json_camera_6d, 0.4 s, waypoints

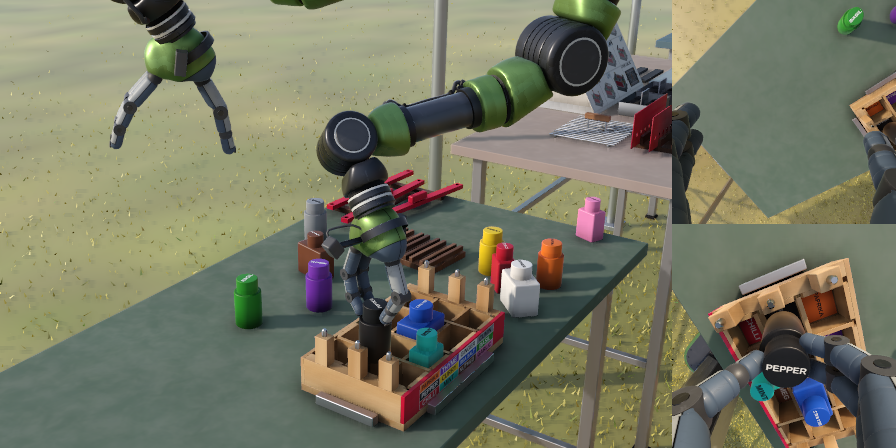R 56 118 1275, -1 91 41, -62 -33 71, 26, tips 0 -22 144, 12 21 146, -12 22 146. L -218 -114 1221, -15 89 43, 97 6 23, 126, tips 0 75 145, 12 -74 147, -12 -74 147. Base. Camera 1529, -1 -92 -39
{"right": {"position": [0.056, 0.118, 1.275], "rotation": [-0.785, 0.248, -0.567, -0.619, -0.331, 0.712], "gripper": 0.026, "thumb": [0.000, -0.022, 0.144], "index": [0.012, 0.021, 0.146], "middle": [-0.012, 0.022, 0.146]}, "left": {"position": [-0.218, -0.114, 1.221], "rotation": [-0.176, -0.455, 0.873, 0.972, 0.058, 0.226], "gripper": 0.126, "thumb": [0.000, 0.075, 0.145], "index": [0.012, -0.074, 0.147], "middle": [-0.012, -0.074, 0.147]}, "base": [0.000, 0.000, 0.000]}

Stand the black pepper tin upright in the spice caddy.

{"right": {"position": [0.055, 0.138, 1.284], "rotation": [-0.785, 0.252, -0.566, -0.619, -0.323, 0.716], "gripper": 0.012, "thumb": [0.000, -0.003, 0.137], "index": [0.012, 0.004, 0.140], "middle": [-0.012, 0.005, 0.140]}, "left": {"position": [-0.218, -0.114, 1.220], "rotation": [-0.176, -0.454, 0.873, 0.972, 0.058, 0.226], "gripper": 0.126, "thumb": [0.000, 0.075, 0.145], "index": [0.012, -0.074, 0.147], "middle": [-0.012, -0.074, 0.147]}, "base": [0.000, 0.000, 0.000]}
